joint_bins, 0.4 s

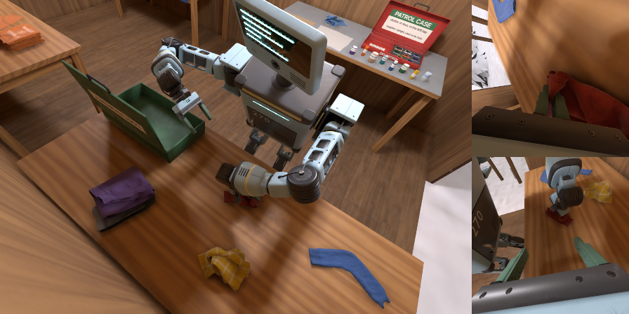R joints 104 84 -67 133 132 -62 -46, 346 -212 248, 0 77 -64, 100 -2 -3, 90. L joints 119 5 -121 93 -74 103 108, 382 129 34, -29 65 -70, 28 -64 -71, 8. Torso joints 404. Base. Camera 846 219 941, -53 -26 -81, -57 81 11

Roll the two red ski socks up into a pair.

128 128 128 128 128 128 128 209 134 142 132 147 123 117 133 60 128 128 128 128
